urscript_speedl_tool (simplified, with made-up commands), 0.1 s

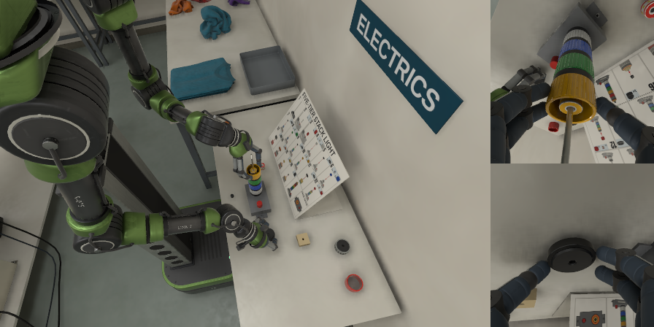R 1 927 307, 37 87 33, -55 -8 83, 48, tips 0 -32 145, 12 34 147, -12 31 147. L -44 759 484, 30 91 -30, 64 4 76, 45, tips 0 32 145, 12 -31 147, -12 -30 147. Base. Camera 947, -8 83 56, 100 9 0

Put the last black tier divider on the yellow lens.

right: speedl(in_tool([0.000, 0.000, 0.000, 0.00, 0.00, 0.00]), a=5)
right: rq_move(173)
right: set_thumb([0.000, 0.000, 0.000])
right: set_index([0.000, 0.000, 0.000])
right: set_middle([0.000, 0.000, 0.000])
left: speedl(in_tool([-0.008, 0.002, -0.028, 0.00, 0.00, 0.00]), a=5)
left: rq_move(152)
left: set_thumb([0.000, 0.017, 0.000])
left: set_index([0.000, -0.016, 0.001])
left: set_middle([0.000, -0.016, 0.001])
set_base([0.000, 0.000, 0.00])
